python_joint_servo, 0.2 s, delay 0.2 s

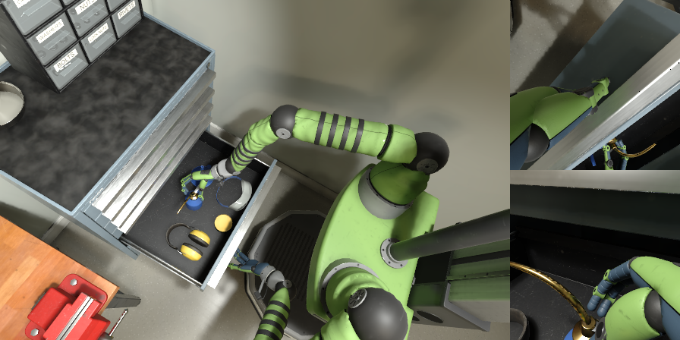R joints -7 99 -15 71 -33 -36 44, 658 28 110, -1 50 -86, 99 13 6, 63, tips 15 2 145, 23 80 144, 6 79 144. L joints 75 105 9 119 -58 -67 109, 397 152 217, 94 -29 20, -19 6 98, 0, tips 73 -112 91, 22 -80 122, 5 -84 129. Torso joints 461. Camera 412 391 1384, 5 -43 -90, -87 -46 17
right.servo_j([-0.127, 1.735, -0.260, 1.243, -0.572, -0.633, 0.772])
right.gripper.move(0.063)
right.move_thumb(0.015, 0.002, 0.145)
right.move_index(0.023, 0.080, 0.144)
right.move_middle(0.006, 0.079, 0.144)
left.servo_j([1.303, 1.826, 0.162, 2.068, -1.008, -1.170, 1.905])
left.gripper.move(0.000)
left.move_thumb(0.073, -0.112, 0.091)
left.move_index(0.022, -0.080, 0.122)
left.move_middle(0.005, -0.084, 0.129)
torso.move(0.461)

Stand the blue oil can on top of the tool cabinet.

right.servo_j([-0.129, 1.735, -0.261, 1.245, -0.569, -0.633, 0.770])
right.gripper.move(0.045)
right.move_thumb(0.015, 0.010, 0.146)
right.move_index(0.023, 0.071, 0.144)
right.move_middle(0.006, 0.071, 0.144)
left.servo_j([1.303, 1.826, 0.162, 2.069, -1.006, -1.170, 1.905])
left.move_index(0.023, -0.080, 0.122)
